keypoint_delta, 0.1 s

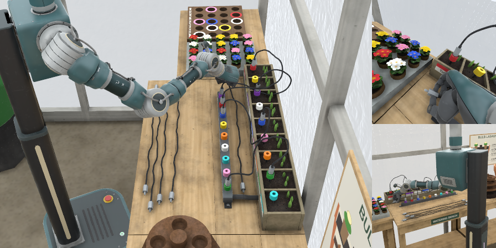R 134 1157 1539, -8 94 33, 97 0 23, 3, tips 18 33 106, 18 58 107, 6 43 70, -10 40 62, -21 40 56. Base. Camera 1192, -2 67 74, 100 3 0

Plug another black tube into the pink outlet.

R503477490503499501494499499t501509495i501492497m500500497r500500497l500500499
